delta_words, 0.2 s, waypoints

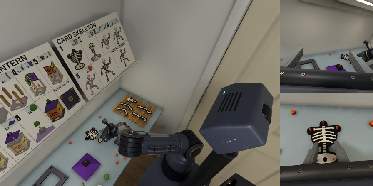R -173 1025 616, -69 69 24, 33 0 94, 38. L -215 807 203, -52 7 85, 85 -6 52, 110. Base. Camera 1053, 7 70 71, 100 -10 0

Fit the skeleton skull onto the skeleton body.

R right 20 up 23 away 29 cw 1 open 10 L right 0 tipaway 0 B500500500
